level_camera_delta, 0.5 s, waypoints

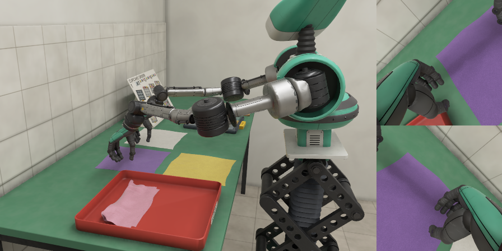R -192 510 1390, 13 99 -5, -99 13 10, 32, tips 15 23 124, 21 70 126, 4 70 125, -12 70 122, -28 72 109. L -232 511 1195, 14 99 -2, 93 -14 -33, 32, tips 15 -24 124, 21 -70 126, 4 -70 125, -13 -70 122, -27 -72 109. Base. Camera 585, 1 30 95, 100 -2 0

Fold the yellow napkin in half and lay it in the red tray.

R500499498500500500499t500500500i500500500m500500500r500500500l500500500 L500500498500500500499t500500500i500499500m500500500r500500500l500501501 B505472501
